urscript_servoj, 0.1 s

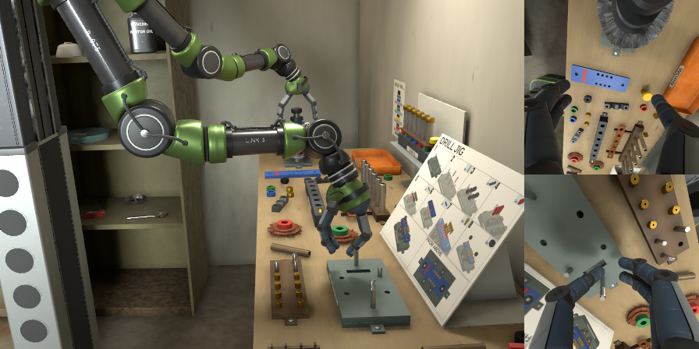R joints -5 16 72 -22 -61 -139, 603 -201 82, -9 3 -100, -86 49 10, 19, tips 0 -19 145, 12 18 146, -12 18 146. L joints 44 40 56 26 -63 138, 598 653 211, 0 0 -100, 99 12 0, 115, tips 0 67 146, 12 -65 147, -12 -65 147. Torso joints 816. Base. Camera 424 -1134 531, 2 96 -29, 100 -3 -4
servoj([-0.0942, 0.2813, 1.2643, -0.3905, -1.0721, -2.4297]) # right
rq_move(216) # right
set_thumb([0.000, -0.019, 0.145]) # right
set_index([0.012, 0.018, 0.146]) # right
set_middle([-0.012, 0.018, 0.146]) # right
servoj([0.7597, 0.6902, 0.9721, 0.4456, -1.1058, 2.4160]) # left
rq_move(23) # left
set_thumb([0.000, 0.067, 0.146]) # left
set_index([0.012, -0.065, 0.147]) # left
set_middle([-0.012, -0.065, 0.147]) # left
set_torso([0.816])
set_base([0.000, 0.000, 0.0000])

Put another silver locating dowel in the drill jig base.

servoj([-0.1617, 0.0696, 1.5293, -0.4222, -1.1287, -2.3747]) # right
rq_move(217) # right
set_middle([-0.012, 0.017, 0.147]) # right
servoj([0.7585, 0.6908, 0.9703, 0.4448, -1.1035, 2.4161]) # left
rq_move(22) # left
set_index([0.012, -0.066, 0.146]) # left
set_middle([-0.012, -0.066, 0.146]) # left
